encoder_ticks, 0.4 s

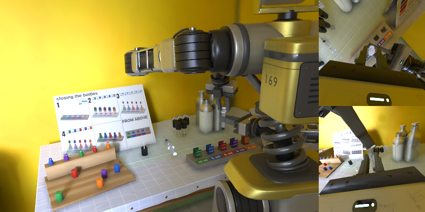R joints 0 31 -60 113 -84 -26 100, 363 15 919, 80 60 0, 60 -80 0, 15. L joints 78 30 -92 123 -118 77 -128, 367 18 967, 25 -23 -94, -68 -73 0, 26. Torso joints 474. Base. Camera -532 367 1293, 94 -9 -31, -11 -99 -4
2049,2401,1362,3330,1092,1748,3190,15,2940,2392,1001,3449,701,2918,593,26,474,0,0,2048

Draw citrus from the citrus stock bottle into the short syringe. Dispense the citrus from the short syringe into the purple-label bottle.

2115,2400,1372,3416,1360,1674,2957,0,3006,2368,1066,3394,791,2956,586,26,474,0,0,2048
